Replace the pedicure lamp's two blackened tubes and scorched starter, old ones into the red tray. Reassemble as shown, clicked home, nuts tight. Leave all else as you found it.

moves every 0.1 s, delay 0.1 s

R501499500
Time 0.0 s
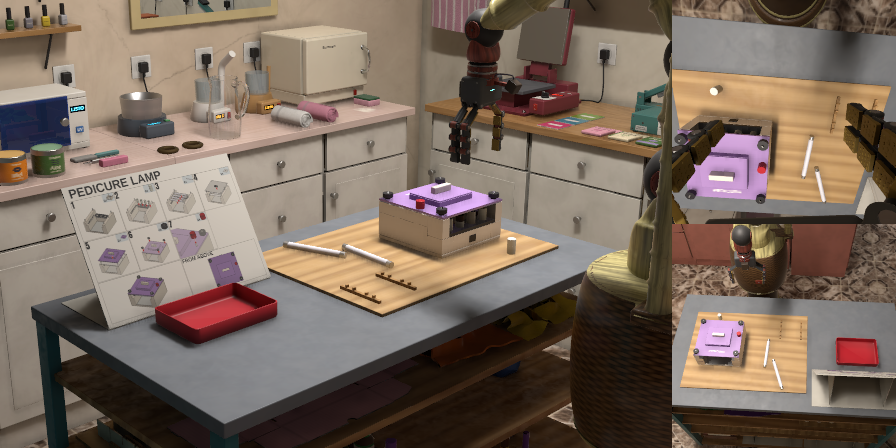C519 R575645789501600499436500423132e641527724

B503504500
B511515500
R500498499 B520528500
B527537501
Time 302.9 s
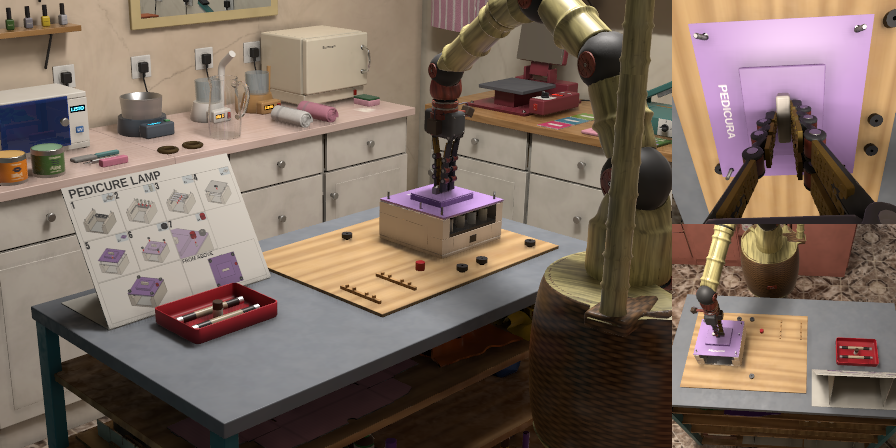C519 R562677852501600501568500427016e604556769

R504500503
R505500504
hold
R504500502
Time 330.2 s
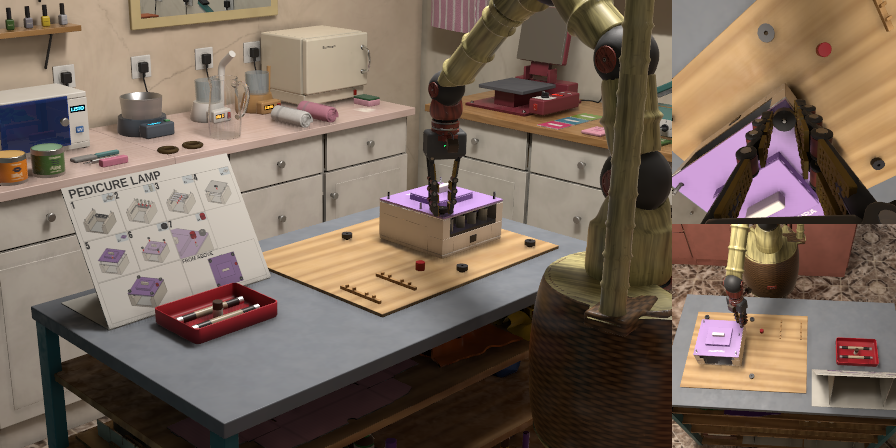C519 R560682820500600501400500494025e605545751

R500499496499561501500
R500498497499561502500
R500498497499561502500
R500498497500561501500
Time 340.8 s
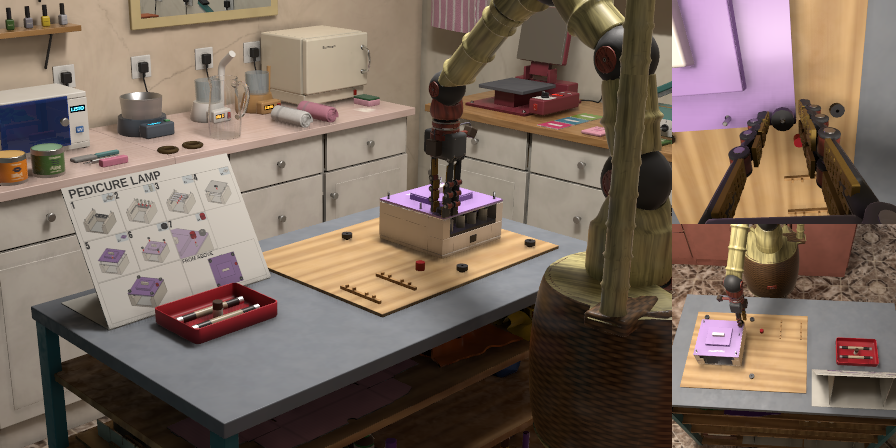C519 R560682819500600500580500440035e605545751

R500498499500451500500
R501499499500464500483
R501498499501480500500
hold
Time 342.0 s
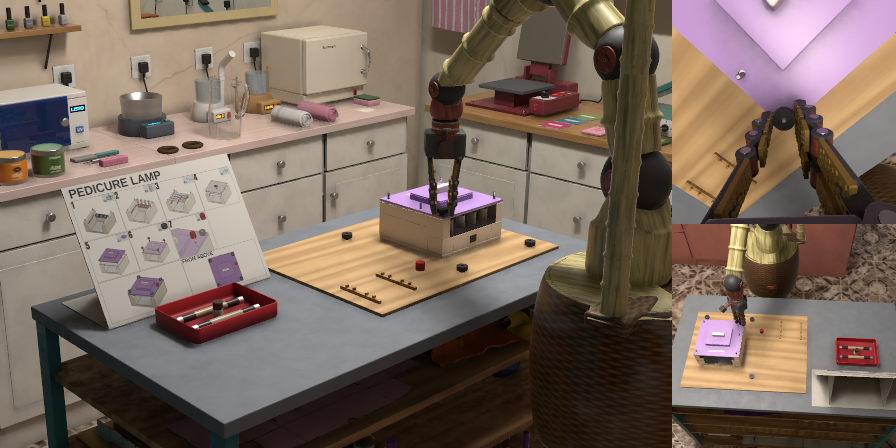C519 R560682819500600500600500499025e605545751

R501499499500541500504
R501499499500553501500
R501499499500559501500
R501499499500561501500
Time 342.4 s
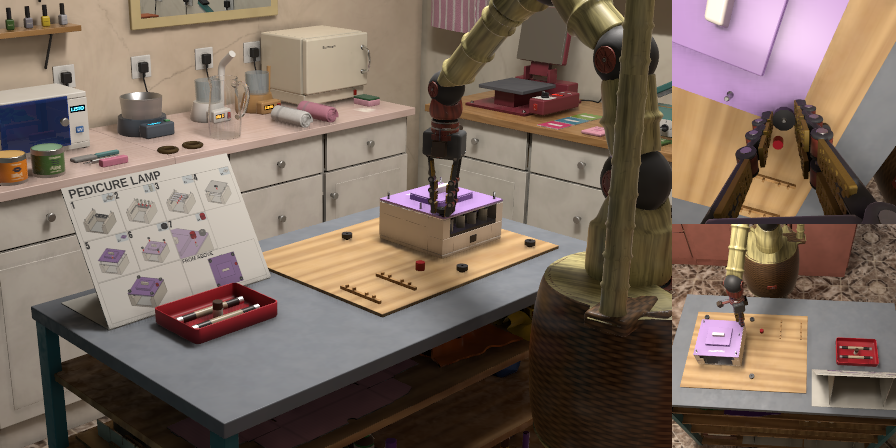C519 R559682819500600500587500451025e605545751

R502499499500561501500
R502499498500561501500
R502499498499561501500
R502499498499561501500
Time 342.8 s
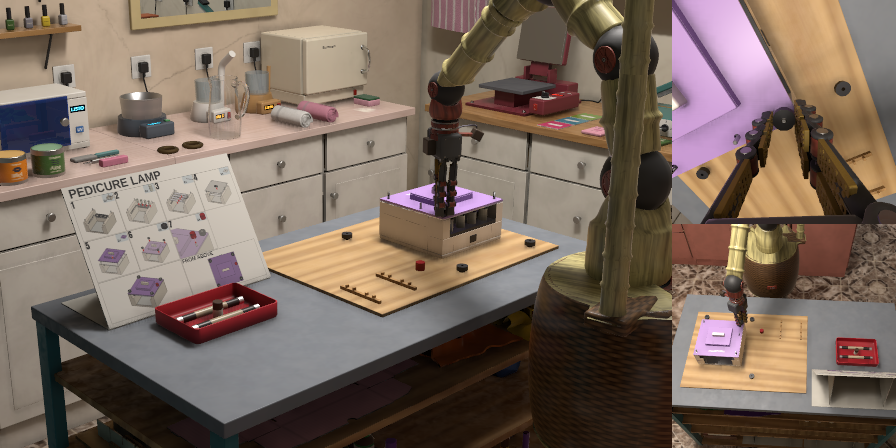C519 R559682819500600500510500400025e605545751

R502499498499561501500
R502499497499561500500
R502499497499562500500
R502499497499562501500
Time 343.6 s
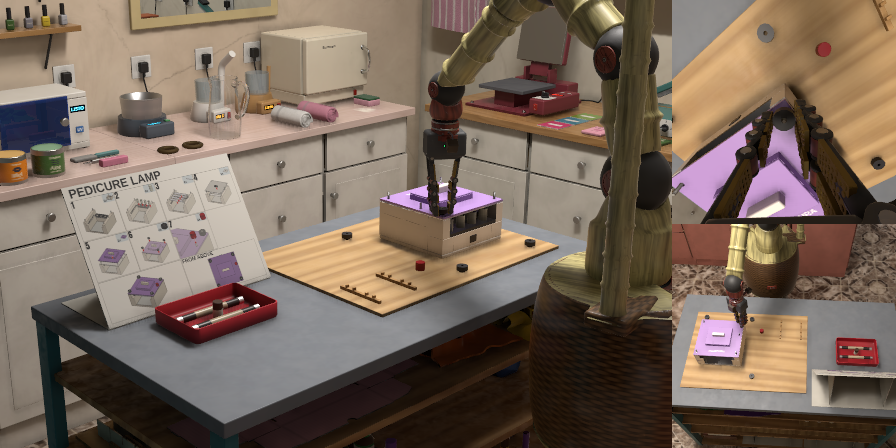C519 R560682820501600501400501495025e605545751

R500499497499561502500
R500499497499561502500
R500499497500561502500
R500498497500561501500
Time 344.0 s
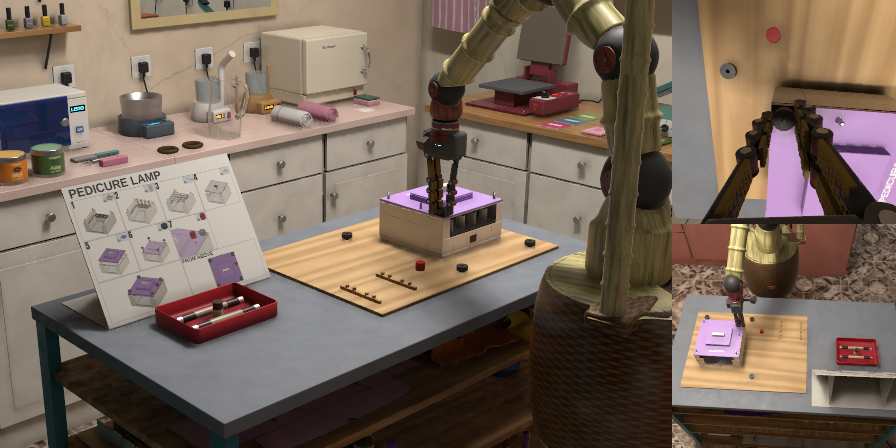C519 R560682819500600500439500579025e605545751

R499498497500561501500
R499498497500559501500
R499498498500549501500
R499498498500536501510
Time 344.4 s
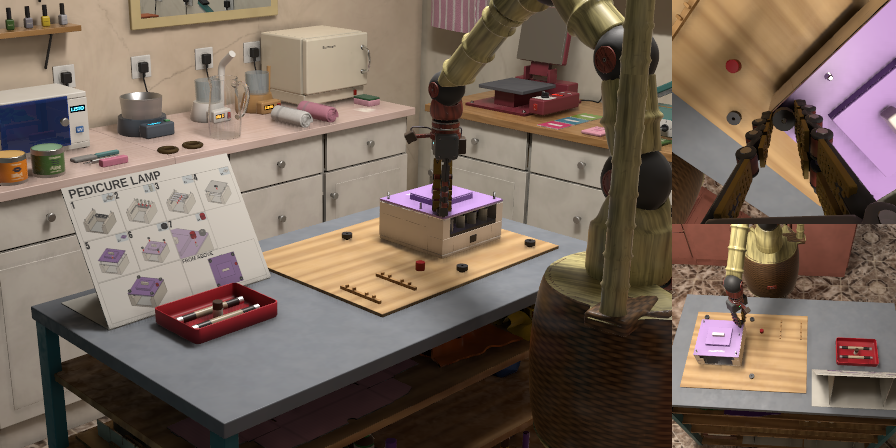C519 R560682819501600500508500600025e605545751

R500498498500520501500
hold
hold
hold
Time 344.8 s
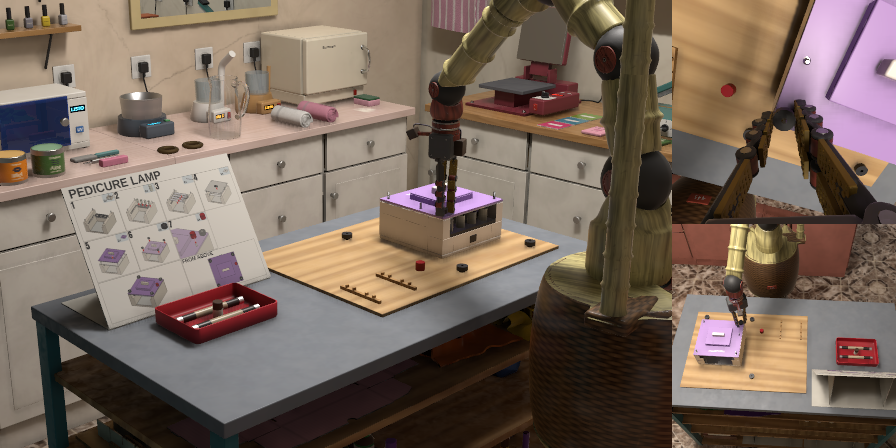C519 R560682819500600500541500591026e605545751

R500498499
hold
hold
R501499499500488500500
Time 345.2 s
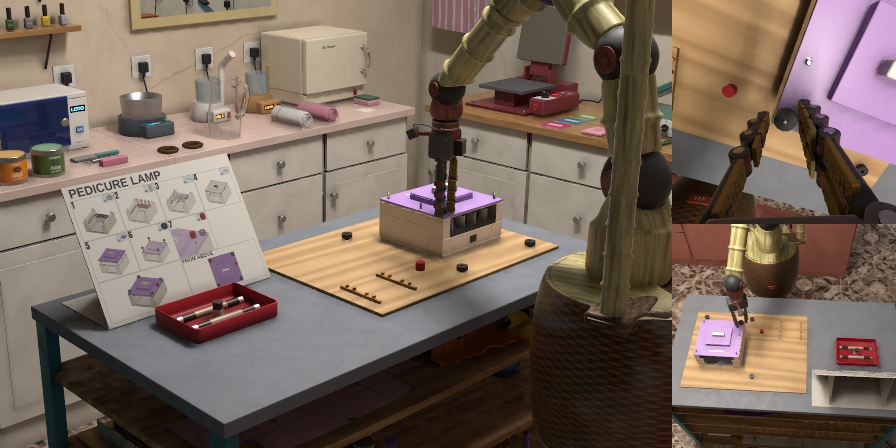C519 R560682819500600500541500591035e605545751

R501499499501474500500
R501498499501458500500
R500498499500447500500
R500498499500441499500
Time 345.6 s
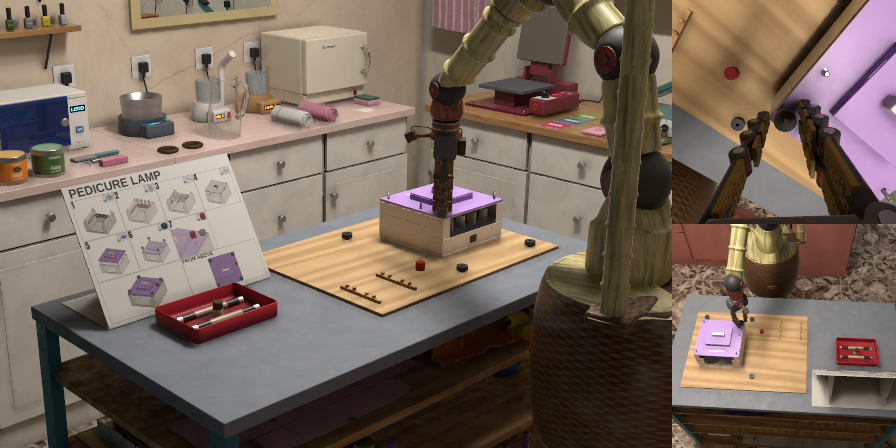C519 R560682819500600500500500600035e605545751

R501499499500439499500
R501498499501439500500
R501498499500439500500
R501498499500439500500
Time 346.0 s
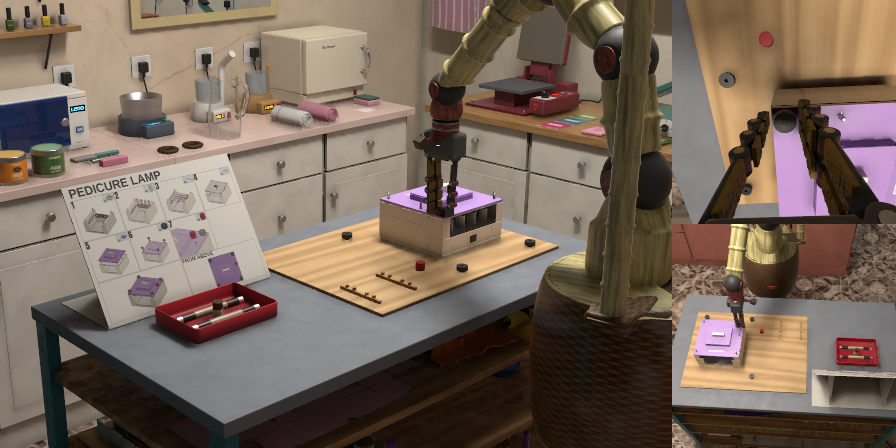C519 R560682819500600500425500566035e605545751

R500498500500439499500
R500498500501439499500
R501498499501439500500
R501499498500439500500
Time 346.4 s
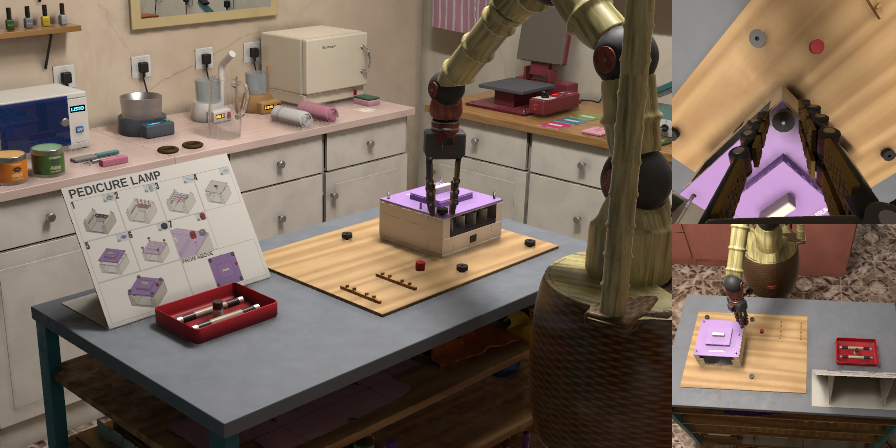C519 R560682819500600500403500475035e605545751

R501498499500439500500
R500498499501439499500
R501498499501439499500
R501499499500439499500
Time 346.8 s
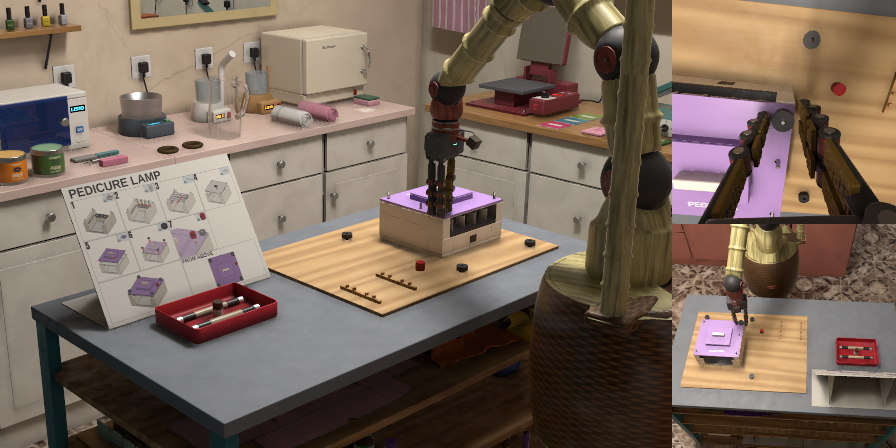C519 R560682819500600500446500416035e605545751

R501499499500440500500
R500498500500440500500
R501498499501439500500
R501498499501439500500
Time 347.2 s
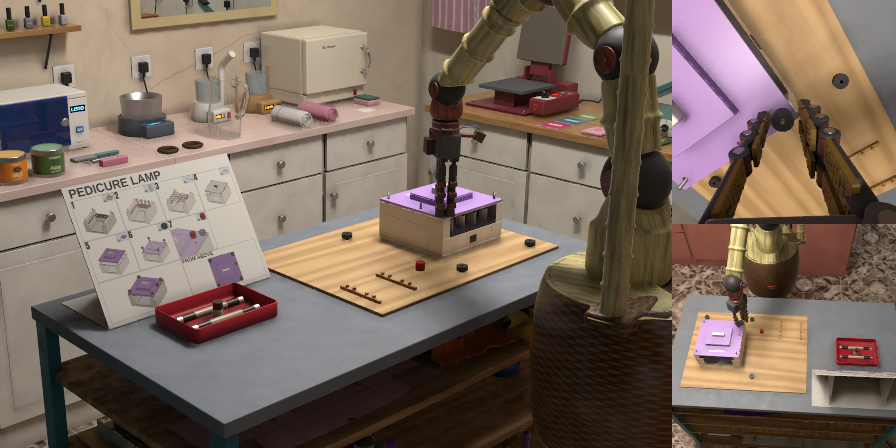C519 R560682819500600500528500404035e605545751

R501499498501439499500
R500498499500439499500
R500498499500441499500
R500498500500451500500
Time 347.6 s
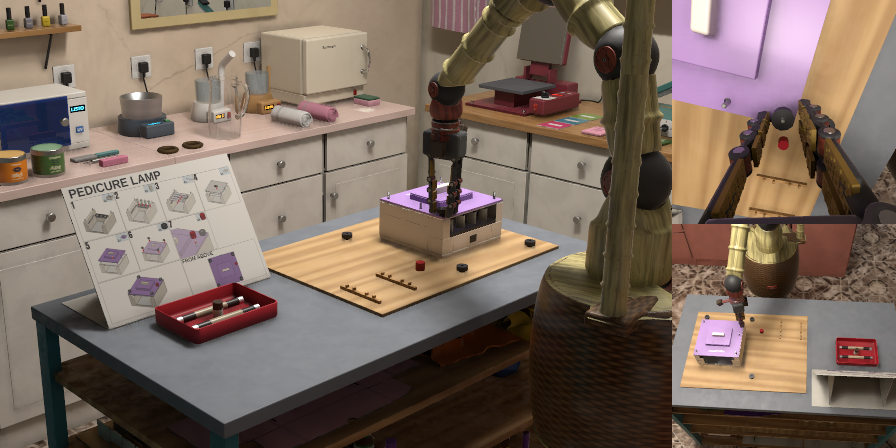C519 R560682819501600500591499459035e605545751

R501498499500464500481
R501498499500480500500
hold
hold
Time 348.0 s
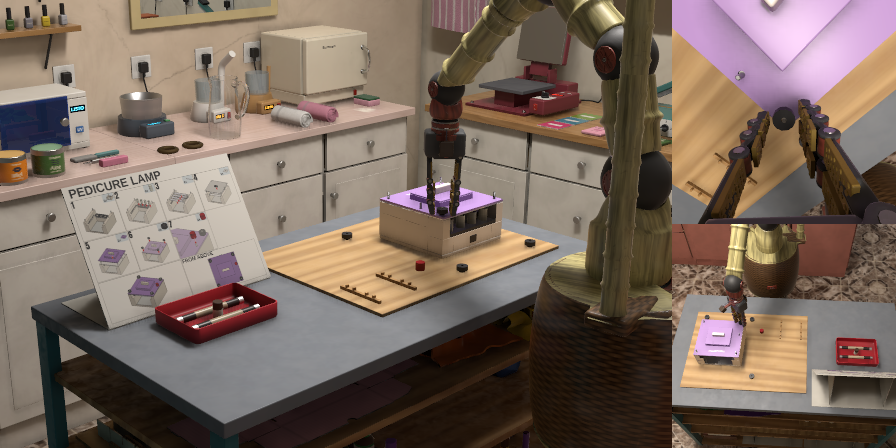C519 R560682819500600500600500502035e605545751

hold
hold
hold
hold
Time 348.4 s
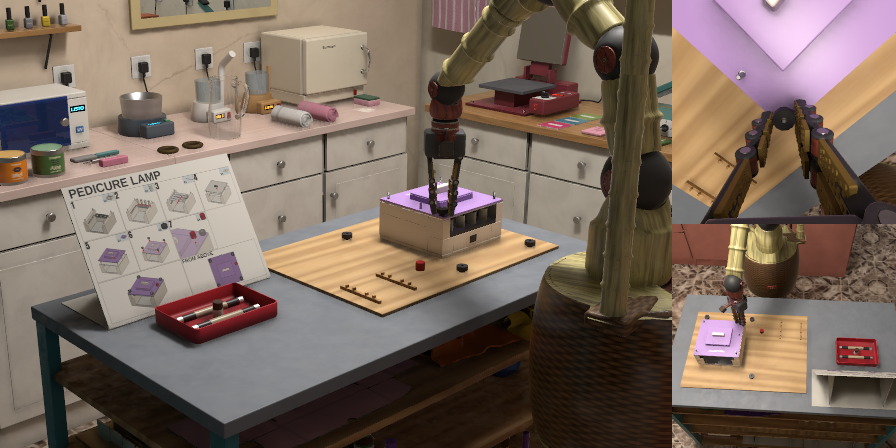C519 R560682819500600500600500501026e605545751

hold
hold
hold
hold
R501499499500512500500
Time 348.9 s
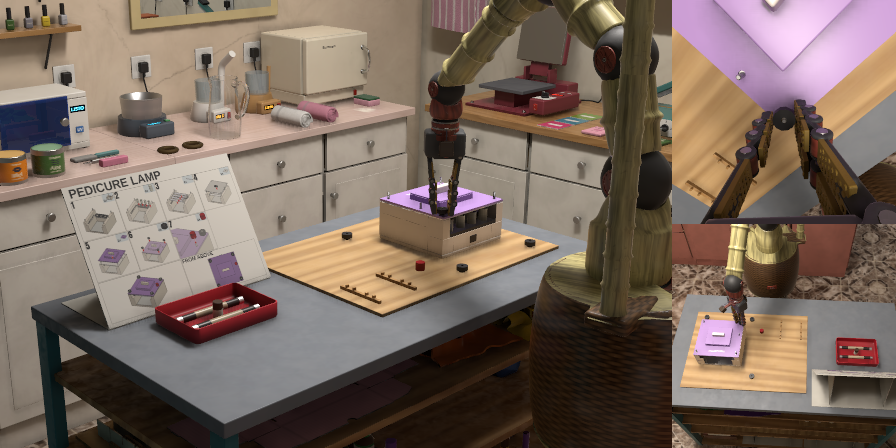C519 R560682819500600500600500501025e605545751

R501499499500525501500
R501499499500542501500
R501499499500553501500
R501499499500560501500
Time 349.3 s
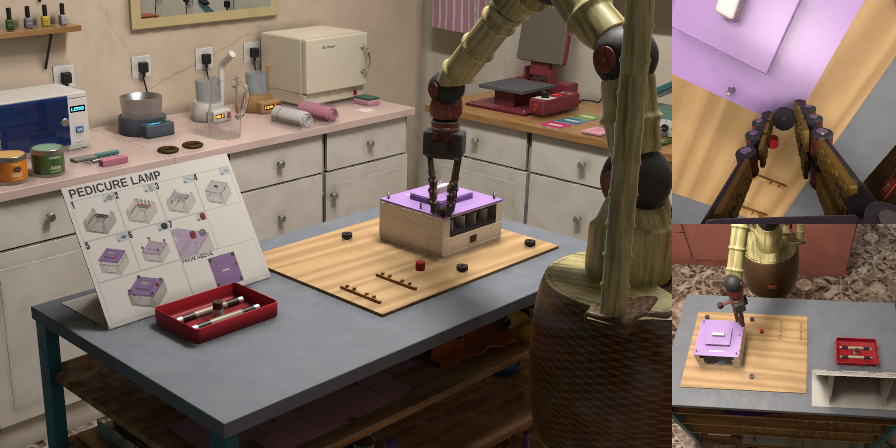C519 R560682819500600500592500460025e605545751

R501499499500561501500
R501499498500561501500
R502499498500561501500
R502499498500561501500
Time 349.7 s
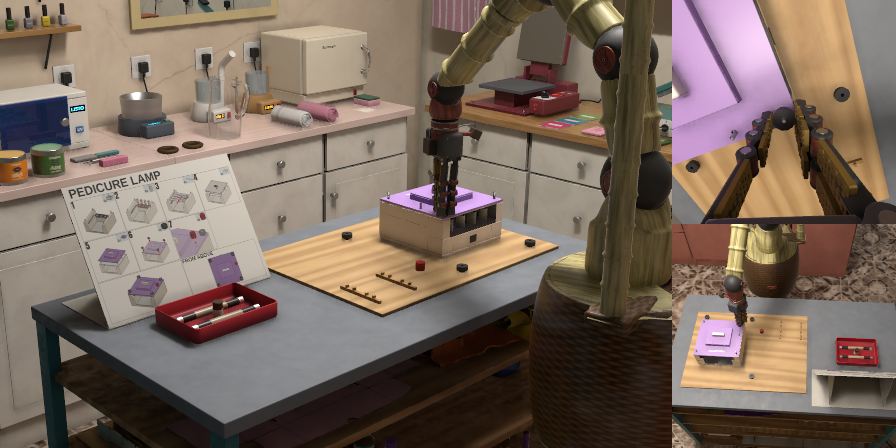C519 R559682819500600500530500405025e605545751

R502499498500561501500
R502499497500561500500
R502499497500561500500
R502499497499561501500
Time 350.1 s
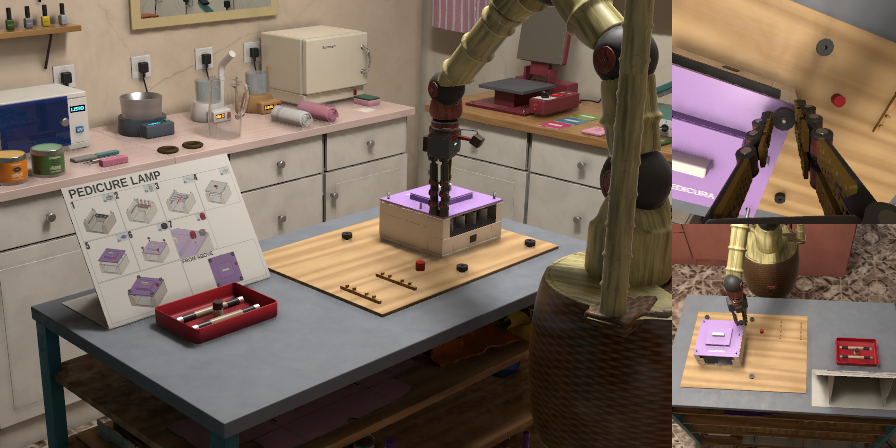C519 R559682819500600500439500421025e605545751

R501499497499561501500
R501499497499561501500
R501499497499561501500
R501499496499561501500
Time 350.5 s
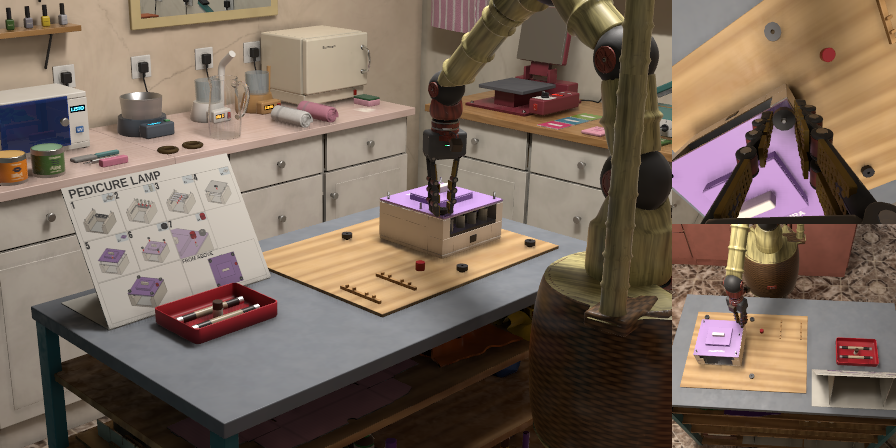C519 R560682820500600501401501484025e605545751

R501499496499561501500
R500499497499561502500
R500499497499561502500
R500499497500561502500
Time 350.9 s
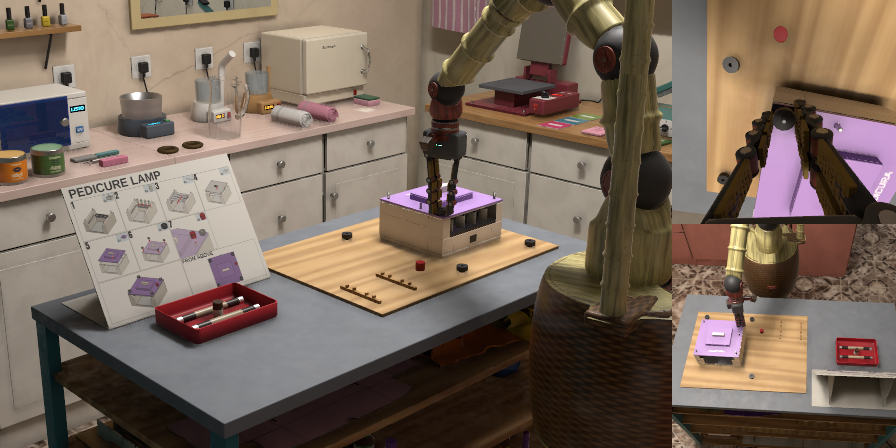C519 R560682820501600500423501564025e605545751

R500499497500561501500
R499499497500561501500
R499499497500560501500
R499499498500550501500
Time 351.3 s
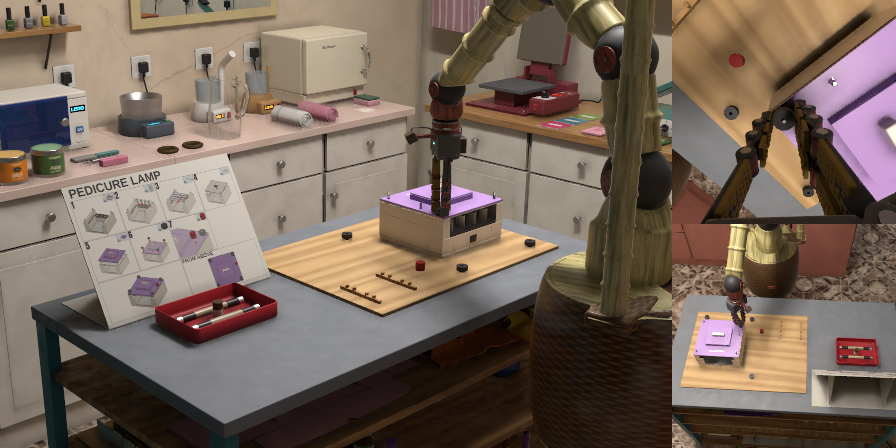C519 R560682819500600500508500600025e605545751

R499499498500536501500
R499499498500520501500
hold
hold
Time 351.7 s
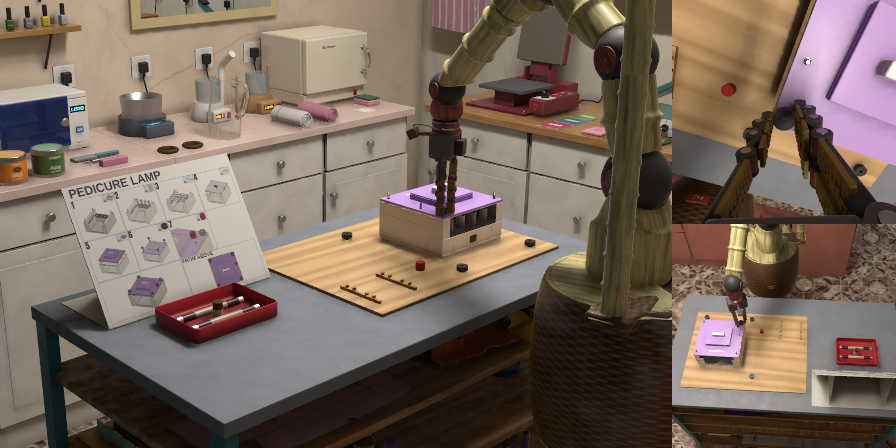C519 R560682819500600500541500591025e605545751

hold
R500498499500500500500
hold
hold
hold
R501498499500500500500
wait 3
R501498499500500500510
hold
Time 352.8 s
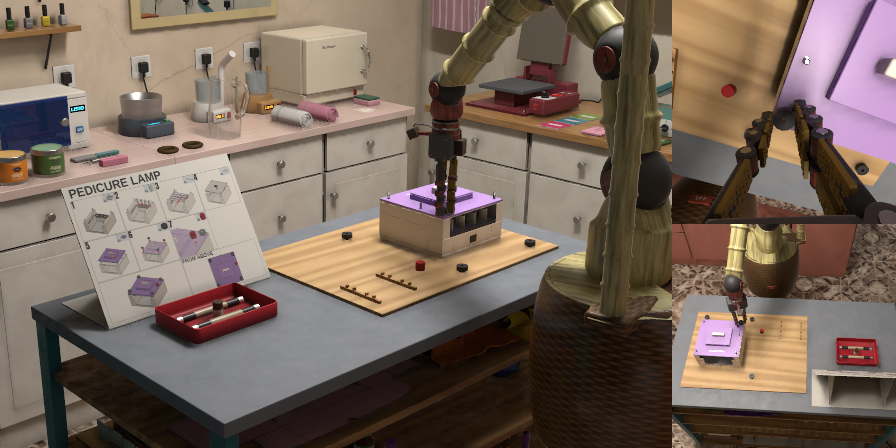C519 R560682819500600499542500591025e605545752

hold
hold
hold
hold
R500499499
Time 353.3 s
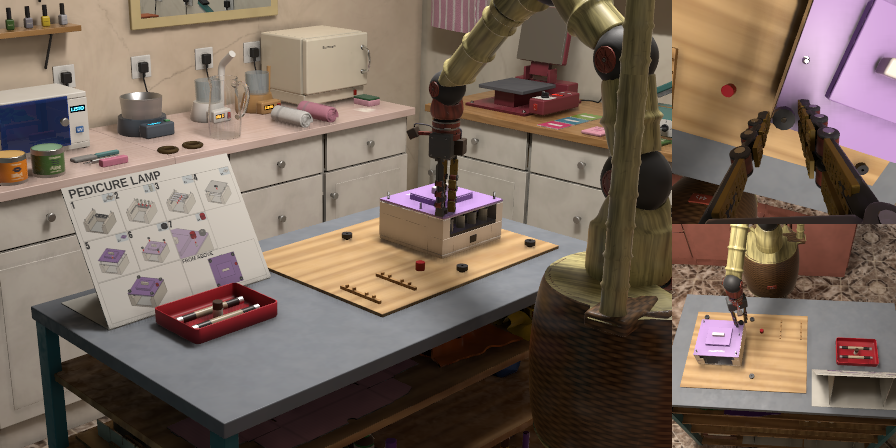C519 R560682819500600500542500591035e605545752

hold
hold
R500498499501498500500
R500498498501487500500
R500499498500474500500
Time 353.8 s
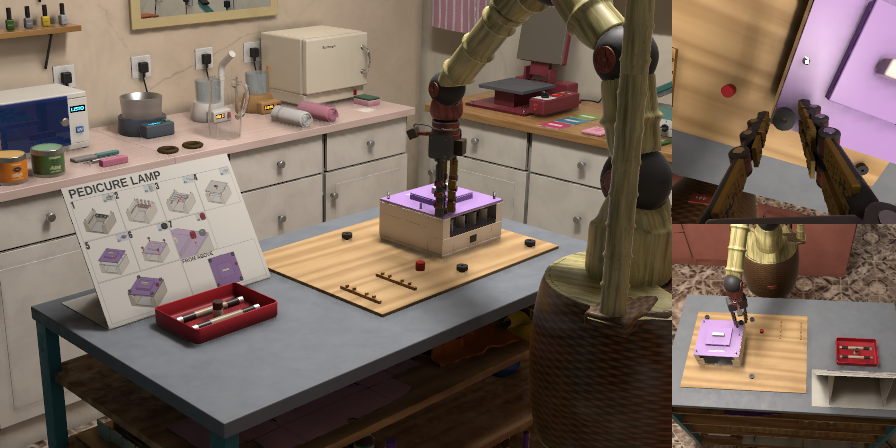C519 R560682819500600500541500591035e605545751

R500499499500459500500
R500499500500447500500
R501498499500440500500
R501498499500439500500
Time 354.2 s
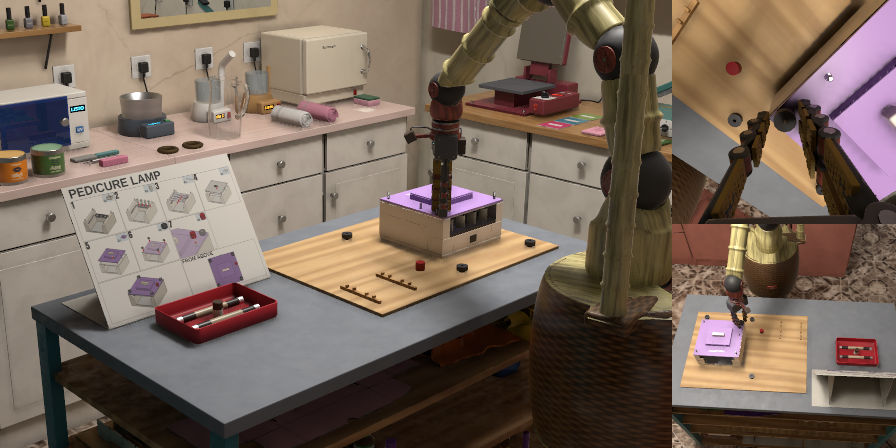C519 R560682819500600500490500599035e605545751

R501498499500439500500
R501498499501439500500
R501498499501439500500
R500498499500439499500
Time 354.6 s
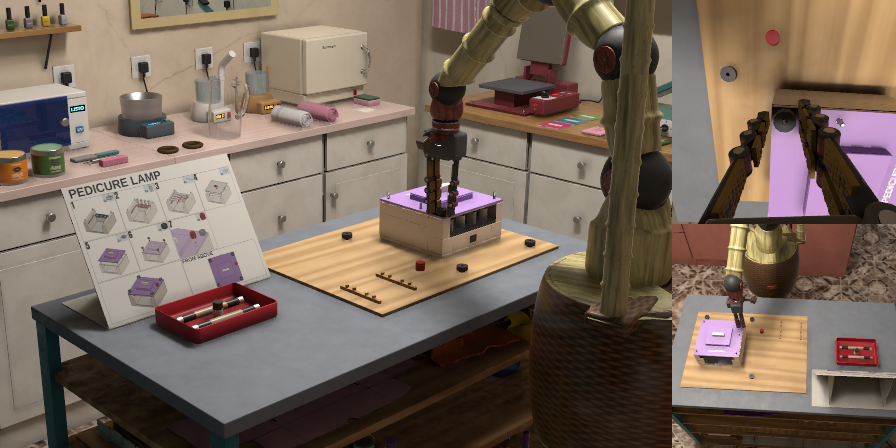C519 R560682819500600500412500548035e605545751

R500499499500439499500
R500499499500439499500
R501499499500439500500
R501498499500439500500
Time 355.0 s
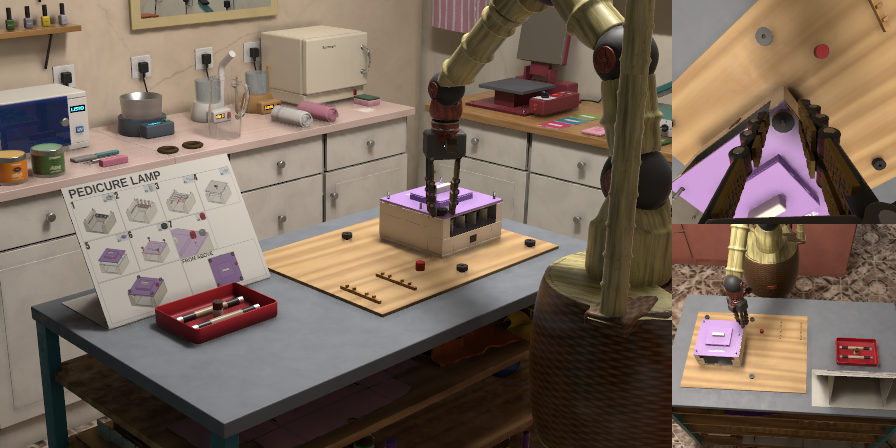C519 R560682819500600499403500475035e604545752

R501498499501439500500
R501498499501439500500
R501498499501439499500
R501498499500439499500
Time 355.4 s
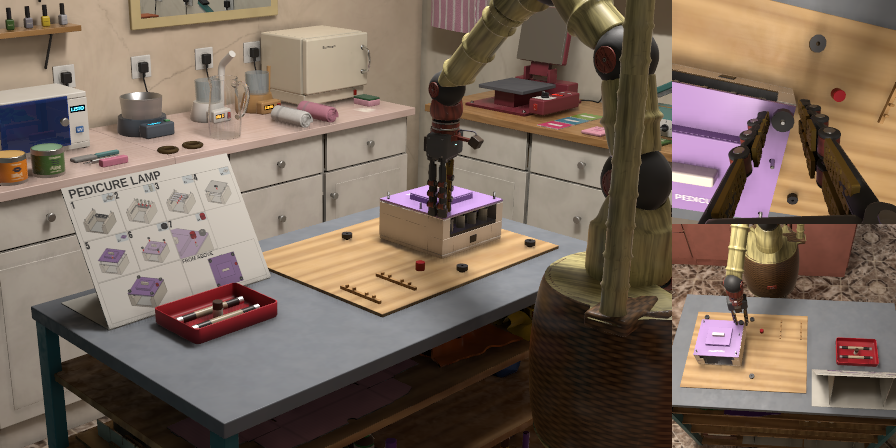C519 R560682819500600500456500410035e605545751

R500498499500439499500
R500499499500439500500
R500499499501439500500
R501498499501440500500
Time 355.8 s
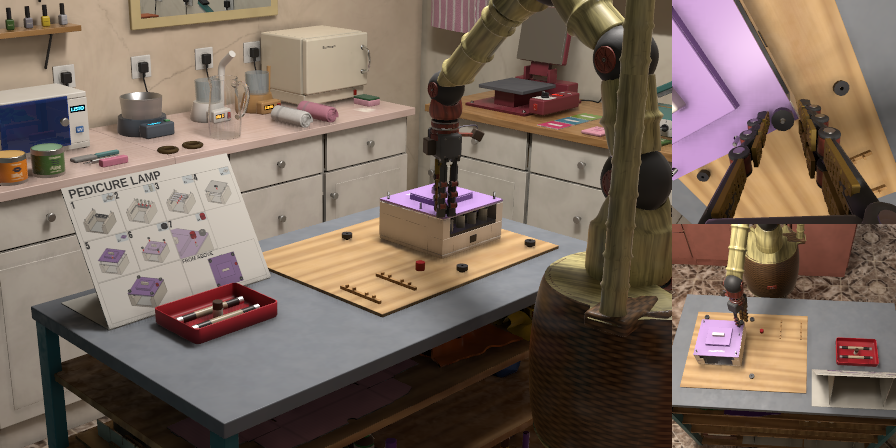C519 R560682819501600500539500408035e604545751

R501498499500440500500
R501498499500441499500
R500499499500451500500
R500498499501464500481
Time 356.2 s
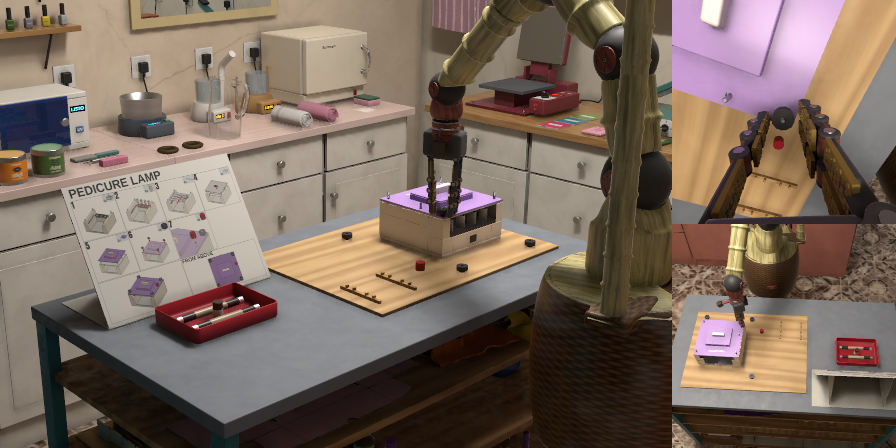C519 R560682819501600500597499477035e605545751

R501498499500480500500
R501498499500492500500
hold
hold
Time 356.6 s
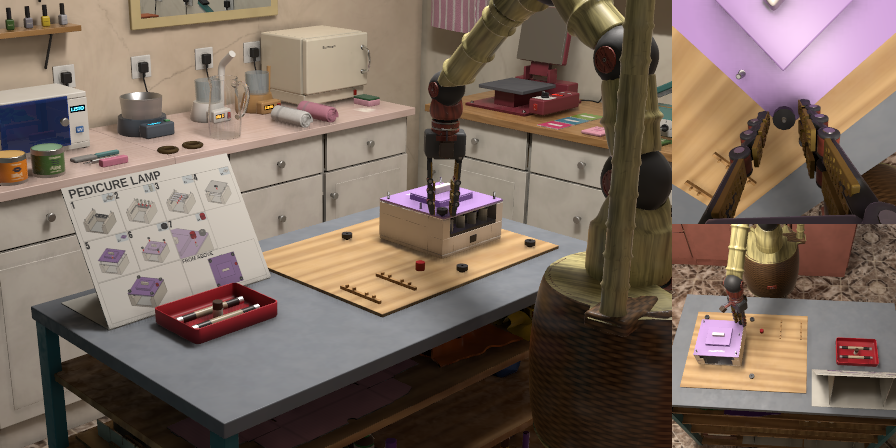C519 R560682819500600500600500502029e605545751

hold
hold
hold
hold
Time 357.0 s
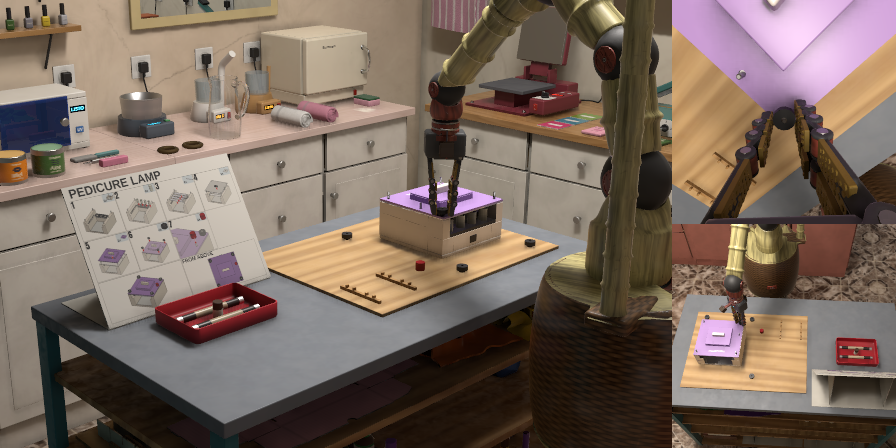C519 R560682819500600500600500502025e605545751

hold
R501498499500511500500
R501498499500522500500
R501498499500528500500
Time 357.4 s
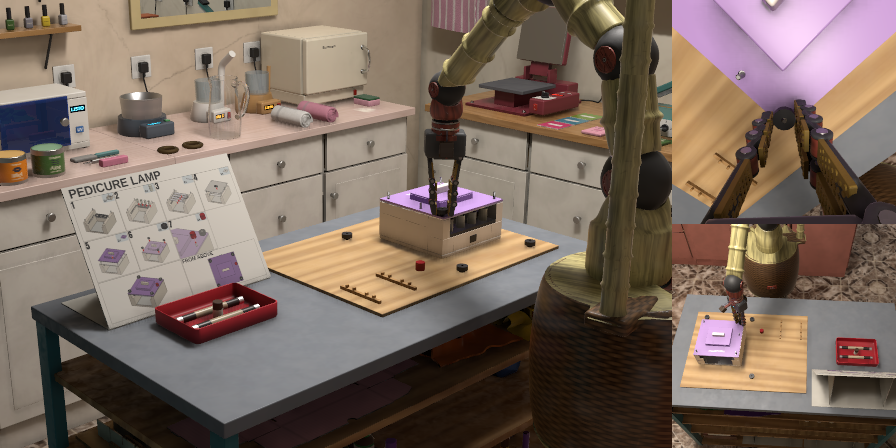C519 R560682819500600500600500497025e605545751

R501498499500529500500
R501498499500529500500
R501498499500528500500
R501498499500528501500
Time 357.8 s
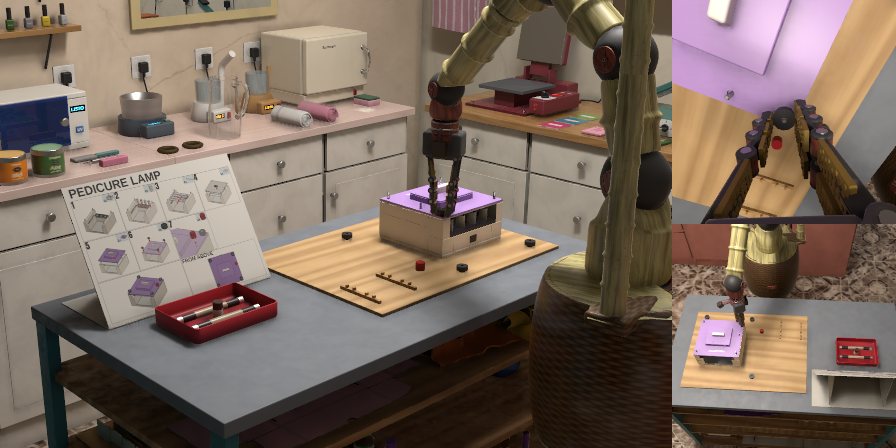C519 R559682819500600500591500458025e605545751

R501498499500528501500
R502498499500528501500
R502498498500528500500
R502498498500528500500
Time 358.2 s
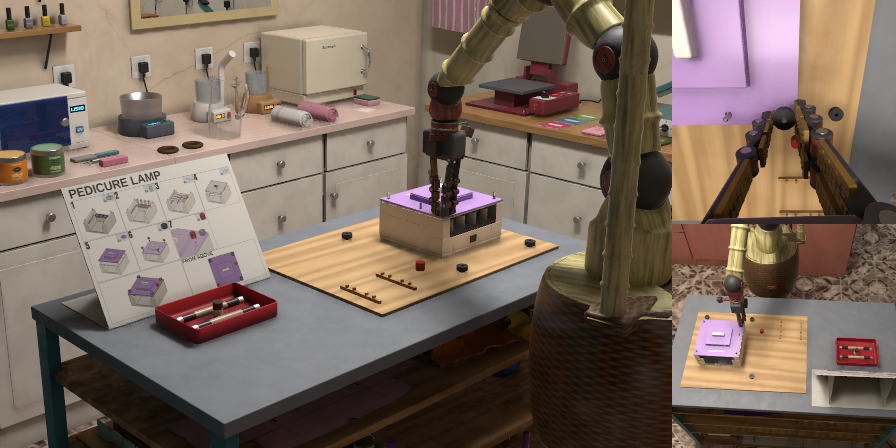C519 R559682819500600500564500423025e605545751

R502498498500528500500
R502498498500529500500
R502498498500529500500
R502498498500528500500
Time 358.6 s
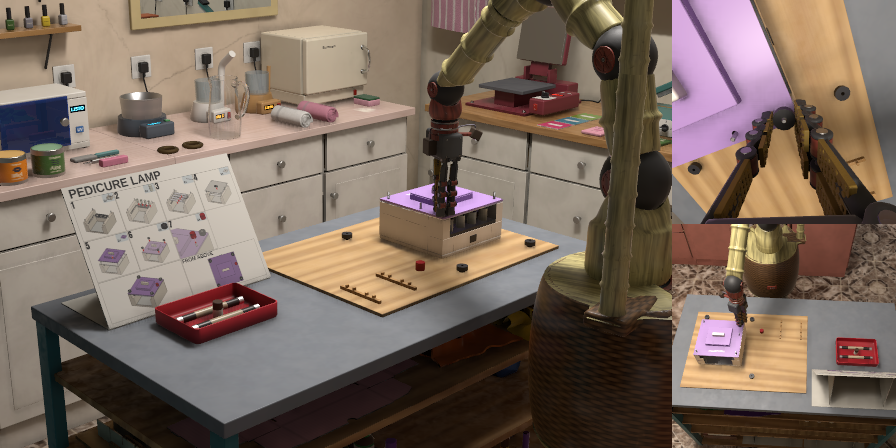C519 R559682819500600500533500406025e605545751

R502498498500528500500
R502498497500528500500
R502498497500528501500
R502498497500528501500
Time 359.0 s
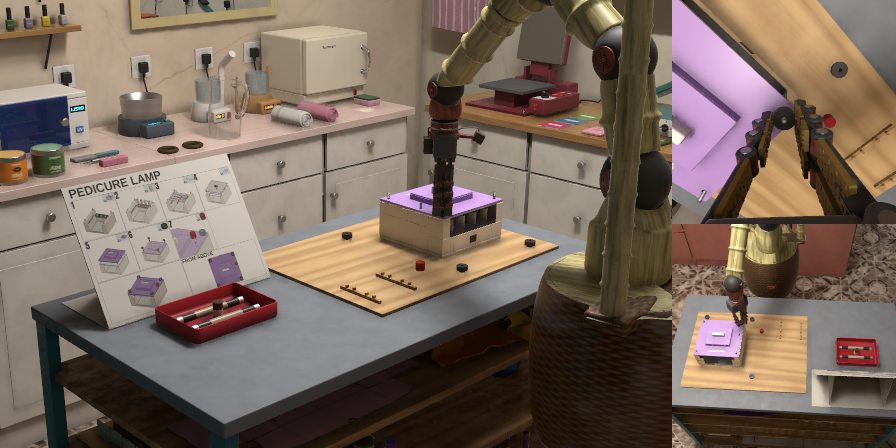C519 R559682819501600500494500400025e605545751

R502498497500528500500
R502498497499528499500
R502498497499528500500
R502498497499529500500
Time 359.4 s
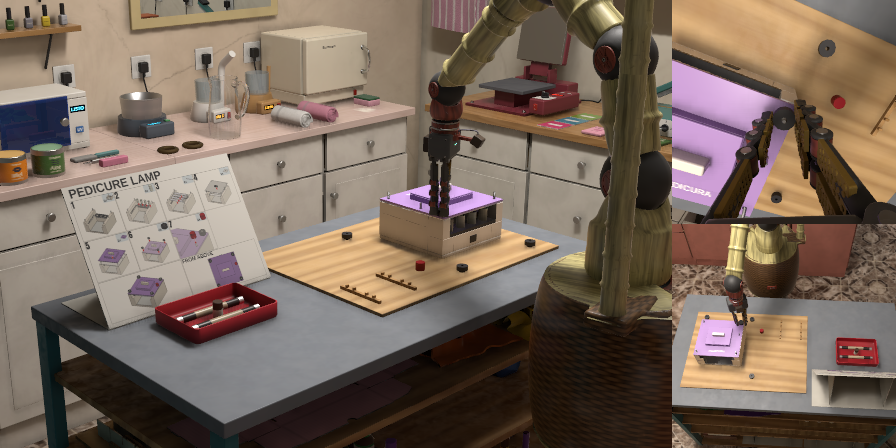C519 R559682819500600500456500410025e605545751

R501498496499529500500
R501498496499528500500
R501498496499528500500
R501499496499528500500
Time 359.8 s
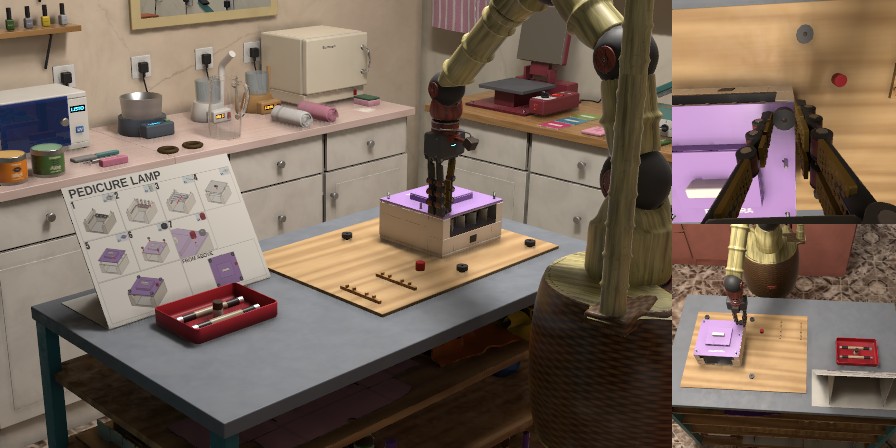C519 R560682820500600501421500439025e605545751

R501499496499528500500
R501499496499528501500
R501499496499528501500
R501499496499529501500
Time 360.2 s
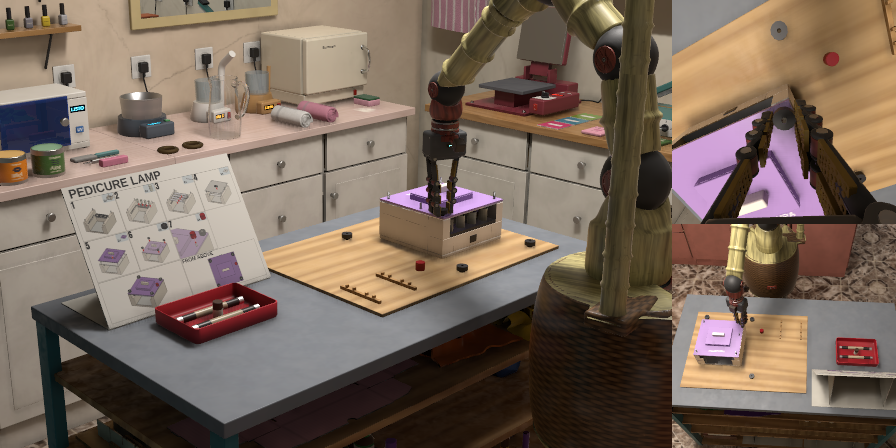C519 R560682820500600501403500474025e605545751

R500498496499528500500
R500498496499521500500
R500498496499514501500
R500498497499511501500
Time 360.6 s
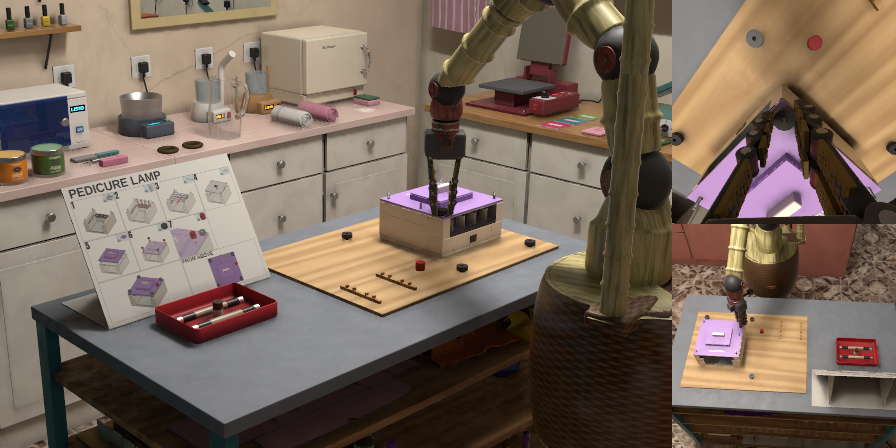C519 R560682819500600501400500505025e605545751

R500498497499510500500
R500498498500497500500
hold
hold
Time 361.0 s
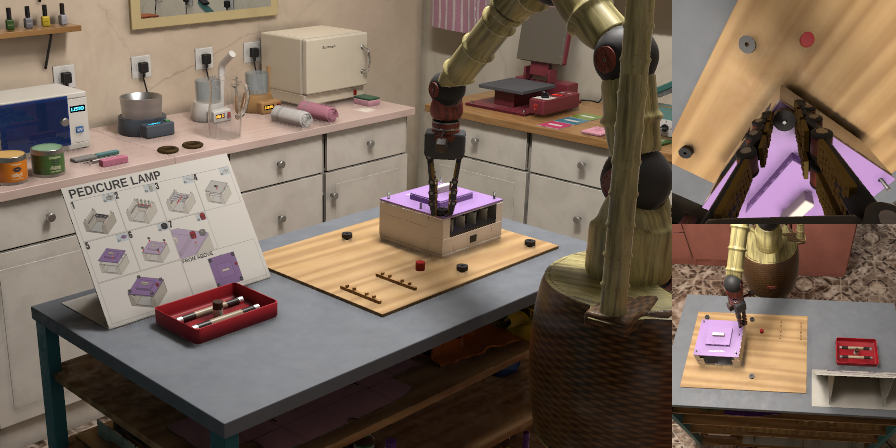C519 R560682819500600500401500514025e605545751

hold
hold
R500498499500509500500
R500498499500518500500
R500498499500523500500
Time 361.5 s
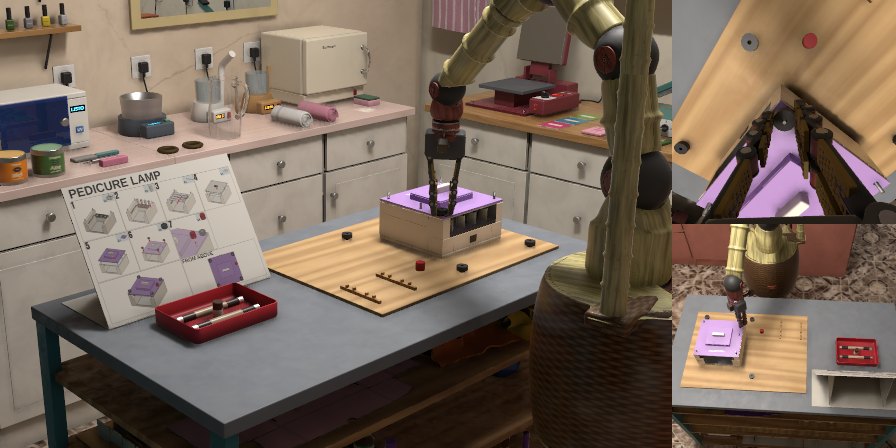C519 R560682819500600500401500514025e605545751

R500498499500522501500
R500498499500516501500
hold
hold
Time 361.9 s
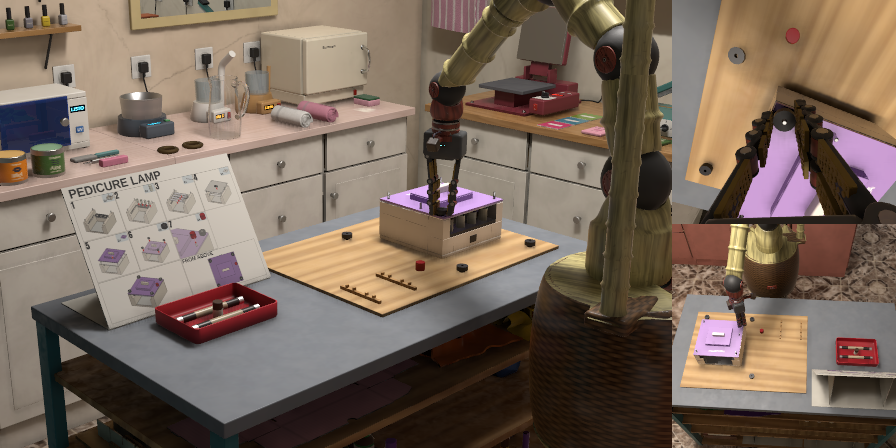C519 R560682819500600500409500541025e605545751

hold
R500498499500501500510
hold
hold
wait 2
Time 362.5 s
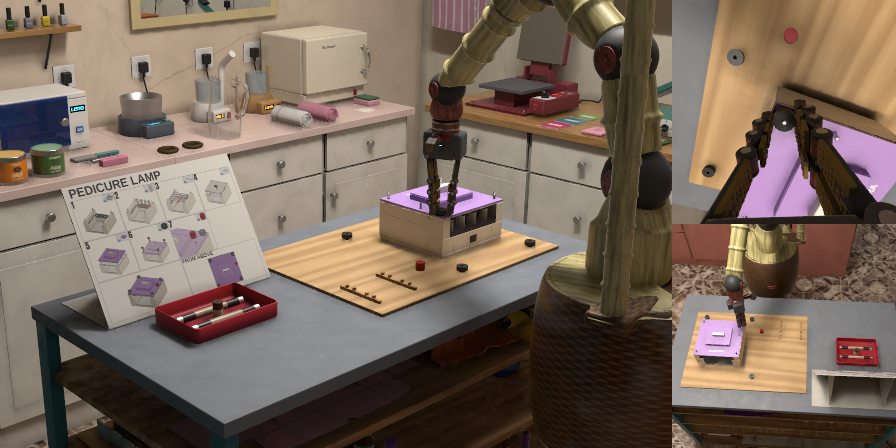C519 R560682819500600500409500542027e605545751

hold
hold
hold
hold
R501487499
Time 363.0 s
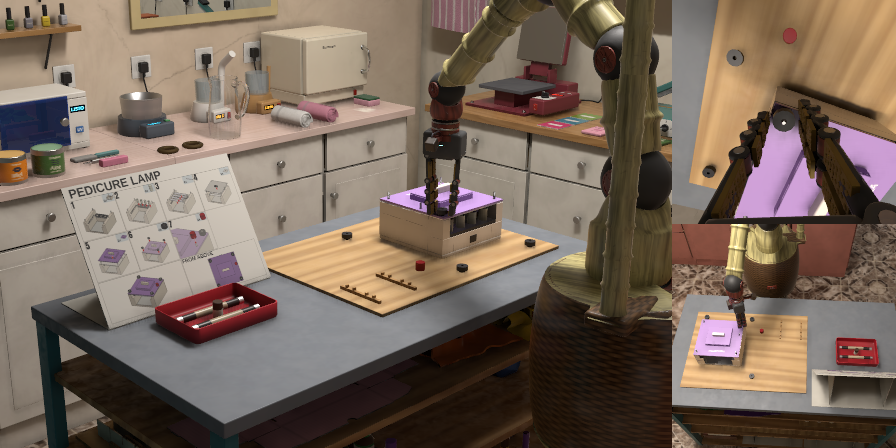C519 R560682819500600500409500542035e605545751

R503475500500499500500
R510467502500494500500
R521470505500487500500
R537479512500476500500
